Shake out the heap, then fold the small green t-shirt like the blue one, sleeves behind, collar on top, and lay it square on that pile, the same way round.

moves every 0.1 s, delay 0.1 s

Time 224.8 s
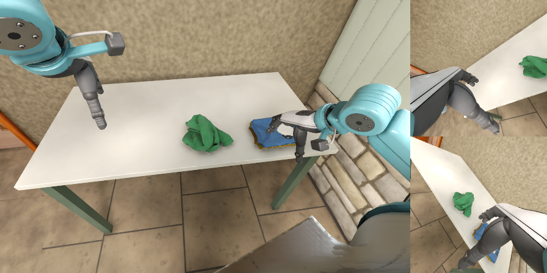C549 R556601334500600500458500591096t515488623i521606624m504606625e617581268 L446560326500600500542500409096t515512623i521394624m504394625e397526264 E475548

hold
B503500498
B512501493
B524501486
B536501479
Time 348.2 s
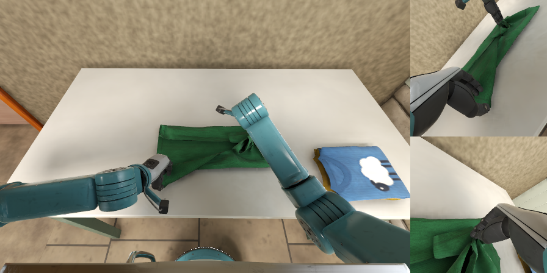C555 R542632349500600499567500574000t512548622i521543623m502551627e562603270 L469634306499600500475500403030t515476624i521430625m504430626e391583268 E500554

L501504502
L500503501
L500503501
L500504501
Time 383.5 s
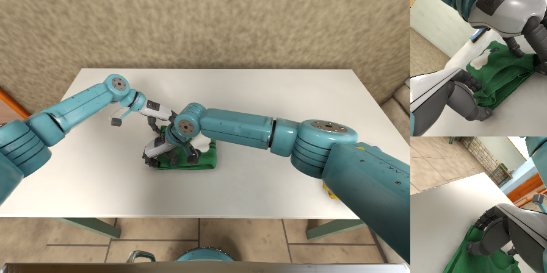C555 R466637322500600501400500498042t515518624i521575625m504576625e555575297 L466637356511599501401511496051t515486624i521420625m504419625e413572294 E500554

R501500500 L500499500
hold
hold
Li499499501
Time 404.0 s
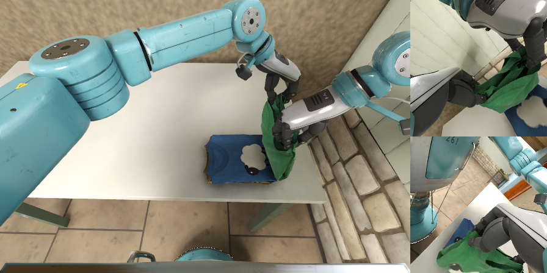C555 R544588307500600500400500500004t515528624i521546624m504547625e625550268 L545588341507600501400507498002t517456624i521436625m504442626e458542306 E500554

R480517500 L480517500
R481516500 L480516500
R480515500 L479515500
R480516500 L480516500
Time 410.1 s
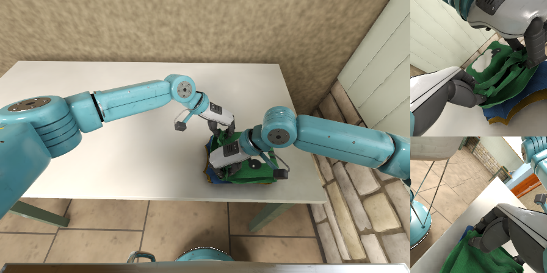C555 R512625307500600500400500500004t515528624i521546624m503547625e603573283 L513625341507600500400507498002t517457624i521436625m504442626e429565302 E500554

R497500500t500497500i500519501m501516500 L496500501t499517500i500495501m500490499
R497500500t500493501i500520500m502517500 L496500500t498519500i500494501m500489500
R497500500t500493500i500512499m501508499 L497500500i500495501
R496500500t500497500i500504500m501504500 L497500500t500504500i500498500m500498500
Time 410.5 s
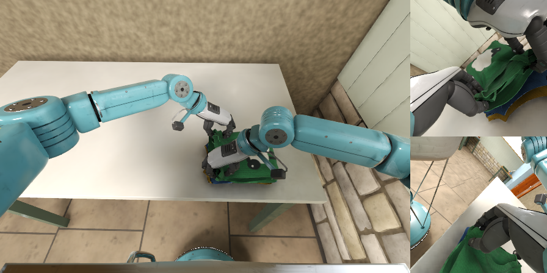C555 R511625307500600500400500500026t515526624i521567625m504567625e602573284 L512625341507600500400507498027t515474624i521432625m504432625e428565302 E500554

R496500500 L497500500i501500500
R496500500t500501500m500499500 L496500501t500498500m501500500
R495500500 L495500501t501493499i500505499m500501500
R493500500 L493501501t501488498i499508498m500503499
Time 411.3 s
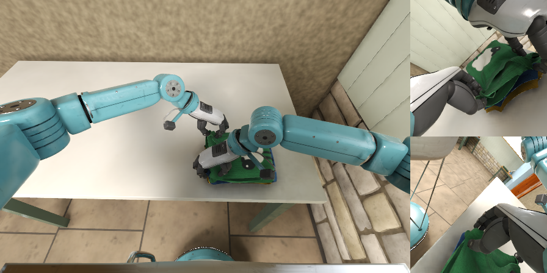C555 R505625307500600500400500500029t515525624i521569625m504568625e597575286 L506625342507600501400507498010t516462622i521440624m504435624e424565301 E500554

R486499500 L485499501t499504501i500500501
R485498500t500501500 L485498501m500501501
R486496500 L486496500t500503501i500499500m500500501
R487492500 L487492501t500502501m500501501
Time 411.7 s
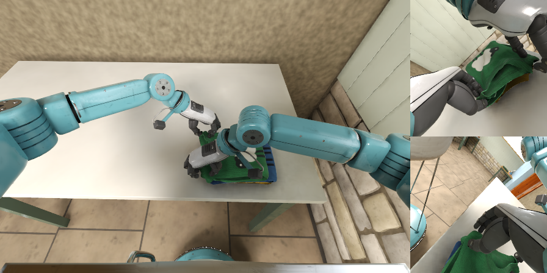C555 R499625307500600500400500500028t515525624i521569625m504568625e592576289 L500625342507600501400507498014t515466623i521439625m504435625e419564300 E500554

R488487500 L488487501t500502501
R489482500 L489481501
R490478500 L490477501t500507501i500494501m500496500
R492477500t500499500 L493478500
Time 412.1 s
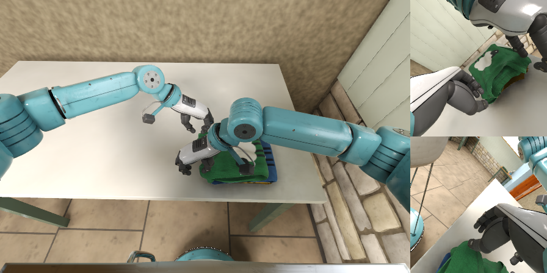C555 R494619307500600500400500500028t515526624i521569625m504568625e587575292 L494618342507600501400507498017t515469624i521438624m504436625e414562299 E500554

R495480500 L495481500
R497489500 L498489500
hold
hold
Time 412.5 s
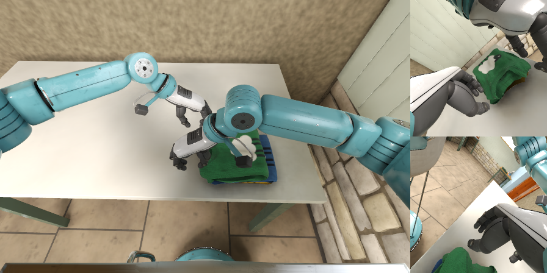C555 R491612307500600500400500500029t515525624i521569625m504568625e585571294 L493612342507600500400507498027t515475625i521432625m504432625e411558299 E500554

L500500501
R502499500
R507496501
R514492501e514492499
R523489501e522489496
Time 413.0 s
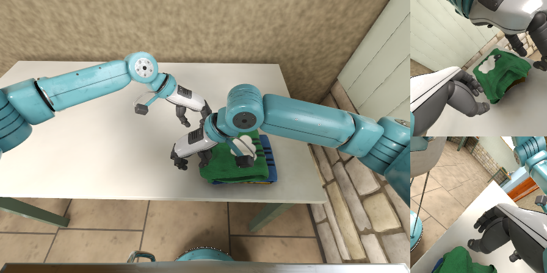C555 R493611307500600500400500500029t515525624i521569625m504568625e586571294 L493612343507600500400507498028t515475625i521432625m504432625e411558299 E500554

R532487502
R541488505499500501500
R548491507499500502500
R552493508500500503500 L500500500
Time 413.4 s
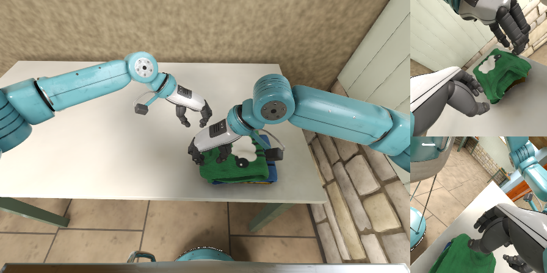C555 R506606308499600500400499500029t515525624i521569625m504568625e599566290 L493612343507600500400507498028t515475625i521432625m504432625e411558299 E500554

R554495509500500503500
R554496511500500503500
R553498513499500504500
R552501514499499507500
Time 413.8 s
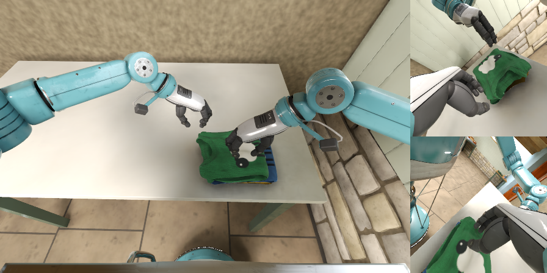C555 R529603312494600500400494500029t515525624i521569625m504568625e616562277 L493612343507600500400507498028t515475625i521432625m504432625e411558299 E500554

R551505514500499509500
R545508513500500509500
R537510511500500509500
R527509508500500507500e505499490
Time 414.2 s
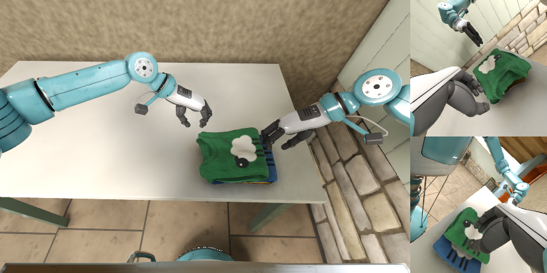C555 R550605318482598499402482500029t515525624i521569625m504568625e624560265 L493612343507600500400507498028t515475625i521432625m504432625e411558299 E500554

R519508506500500504500e503498495
R510504503500500502500
R503502501
hold
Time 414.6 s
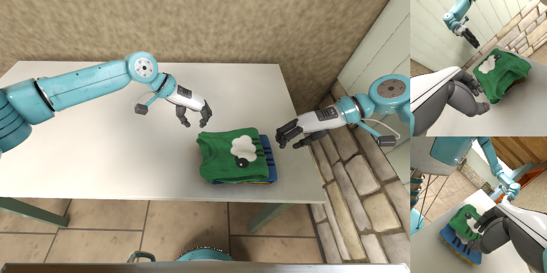C555 R559608321474597499403474500029t515525624i521569625m504568625e626559262 L493612343507600500400507498028t515475625i521432625m504432625e411558299 E500554

hold
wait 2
R499500500
hold
hold
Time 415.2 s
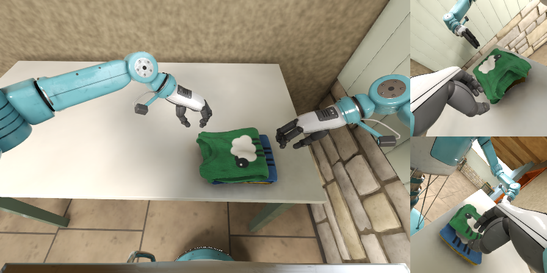C555 R559608321474597499403474500029t515525624i521569625m504568625e626560262 L493612343507600500400507498028t515475625i521432625m504432625e411558299 E500554

hold
R499501502500500502500t500502500i500499500
R498503505500500505500t501507498i500496499m500498499
R497506507500500507500t500503500i500499500m500499500
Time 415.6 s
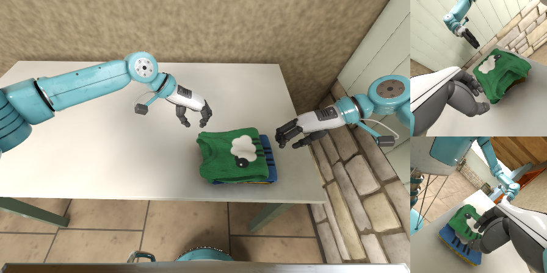C555 R558608321472596499404472500028t515526624i521568625m504568625e626560262 L493612343507600500400507498028t515475625i521432625m504432625e411558299 E500554

R496508509500500509500t500506499i500496499m500498500
R493511510501500512500t501509498i500494499m500497500
R491514510501500514500t500497501i500501501m500500501
R490516508500500515500i500503501
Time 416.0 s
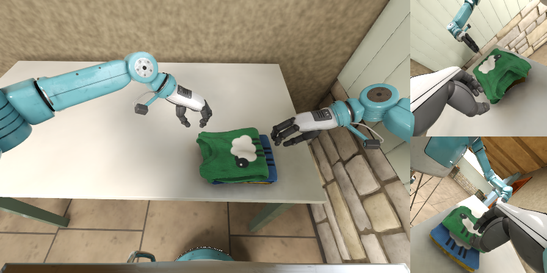C555 R555612325457590500410457499015t516534623i521563624m504565625e623565264 L493612343507600500400507498028t515475625i521432625m504432625e411558299 E500554

R490517507500500515500
R489518505500500512500m500501500
R488518503500500508500
R488516502500500504500
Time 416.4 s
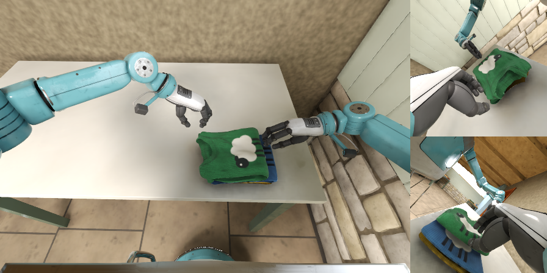C555 R550619328440580500420440499025t515527625i521567625m504567626e616575266 L493612343507600500400507498028t515475625i521432625m504432625e411558299 E500554

R489514500
R491512499
R494509499
R496505500
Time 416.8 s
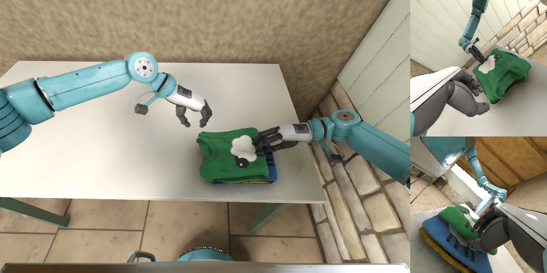C555 R546625328438579500421438499025t515527625i521567625m504567626e611580268 L493612343507600500400507498028t515475625i521432625m504432625e411558299 E500554

hold
R500500500
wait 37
Rt500506500i500495500m500495500
hold
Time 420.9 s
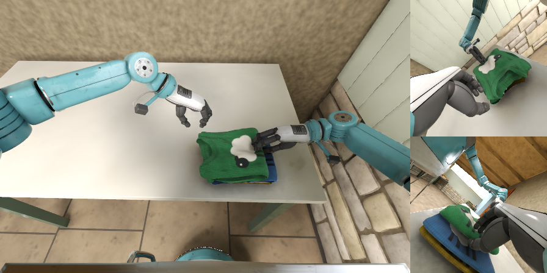C555 R545626328439579500421439499025t515527625i521567625m504567626e611580268 L493612343507600500400507498028t515475625i521432625m504432625e411558299 E500554

Rt500506500i500495500m500494500
Rt500506500i500495500m500494500
Rt500505500i500495500m500494500
Rt500505500i500494500m500494500
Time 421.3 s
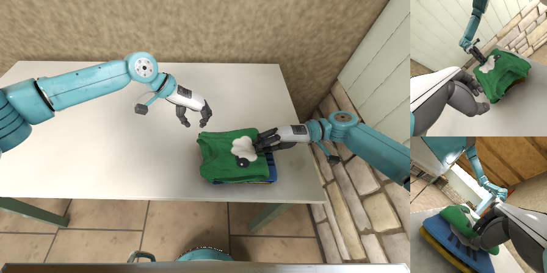C555 R545626328439579500421439499013t515533625i521561626m504561626e611580268 L493612343507600500400507498028t515475625i521432625m504432625e411558299 E500554

Rt500506500i500494500m500494500
Rt500506500i500494500m500494500
Rt500507499i500493499m500493499
Rt500509499i500492499m500493499
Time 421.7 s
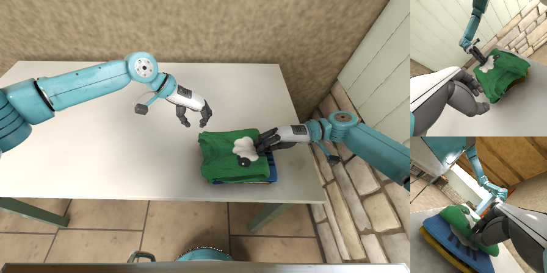C555 R545626328439579500421439499003t515537625i521556626m504555627e611580268 L493612343507600500400507498028t515475625i521432625m504432625e411558299 E500554

Rt500504499i500492498m500492499
Rt500512496i499492497m500495497
Rt502527490i497484493m501490494
Rt504540482i496477489m501487492
